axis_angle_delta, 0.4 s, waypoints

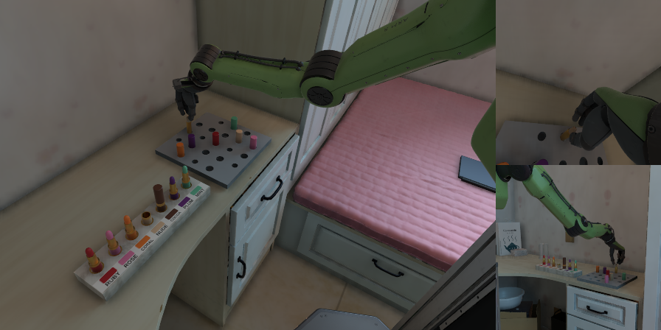R 607 -492 84, 0 0 -100, 64 -77 0, 20, tips 15 29 124, 24 65 125, 7 65 125, -10 40 66. Camera 370 276 601, 5 -74 -67, -99 -12 6

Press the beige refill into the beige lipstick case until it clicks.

position: 0.1 0.0 -2.8; rotation: -0.02 0.01 1.00 2.2; gripper: 0.0; thumb: 0.0 0.8 0.1; index: 0.0 -1.0 0.1; middle: 0.0 -1.0 0.0; ring: 0.0 0.0 0.0
